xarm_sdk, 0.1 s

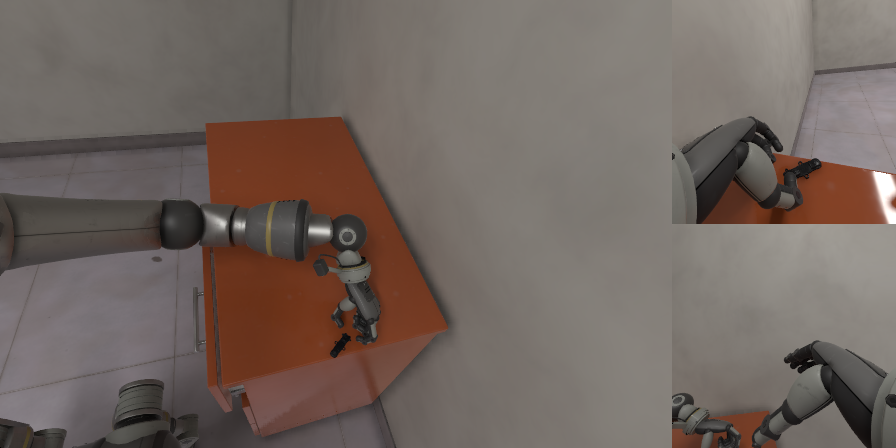R 546 -109 231, 41 84 -35, 88 -25 41, 81, tips 13 -10 103, 18 89 104, 3 90 105, -11 90 102, -24 88 86. L 640 129 28, -38 -28 -88, -60 80 0, 18, tips 14 -18 91, 14 -61 91, 5 -37 63, -8 -34 56, -18 -33 50. Camera 475 -77 647, 27 59 -76, 95 -28 12
right.set_servo_cartesian([545.9, -109.1, 231.3, 130.4, -57.4, 118.6])
right.set_gripper_position(850)
right.move_thumb(12.5, -10.3, 103.3)
right.move_index(17.8, 89.0, 104.3)
right.move_middle(3.3, 89.6, 105.3)
right.move_ring(-10.6, 89.9, 102.2)
right.move_little(-23.7, 87.8, 85.8)
left.set_servo_cartesian([640.3, 128.9, 28.4, 180.0, -28.0, -143.1])
left.set_gripper_position(194)
left.move_thumb(13.5, -17.7, 91.0)
left.move_index(14.0, -60.8, 91.2)
left.move_middle(5.1, -36.6, 62.6)
left.move_ring(-8.2, -33.7, 55.7)
left.move_little(-18.1, -32.9, 50.2)

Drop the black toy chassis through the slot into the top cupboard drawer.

right.set_servo_cartesian([546.2, -109.2, 231.3, 130.4, -57.3, 118.6])
left.set_servo_cartesian([634.9, 125.2, 11.2, 180.0, -27.9, -142.7])
left.set_gripper_position(196)
left.move_thumb(13.5, -17.6, 91.0)
left.move_index(14.0, -60.6, 91.0)
left.move_middle(5.1, -37.3, 62.7)
left.move_ring(-8.5, -33.8, 56.1)
left.move_little(-18.1, -33.0, 50.6)
